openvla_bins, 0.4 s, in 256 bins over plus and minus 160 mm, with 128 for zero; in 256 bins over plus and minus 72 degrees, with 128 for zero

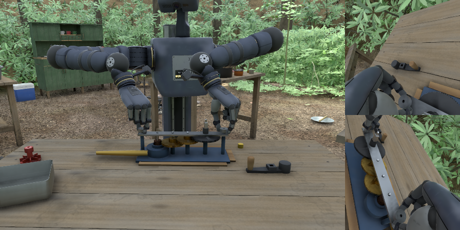R -98 41 827, 1 96 28, 64 21 -74, 8, tips 15 30 124, 15 64 126, 7 44 67, -10 40 59, -21 40 53. L 162 43 815, 0 96 28, -76 -18 63, 9, tips 14 -29 124, 16 -63 125, 6 -44 67, -10 -40 59, -21 -39 54. Base. Camera 360, -1 -96 -27

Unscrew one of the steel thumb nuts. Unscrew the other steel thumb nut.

128 127 128 127 68 111 0 128 128 128 128 128 128 128 128 127 127 129 128 128 128 128 128 127 128 127 68 111 0 127 135 130 126 121 130 128 127 126 127 127 126 128 126 126 128 128 128
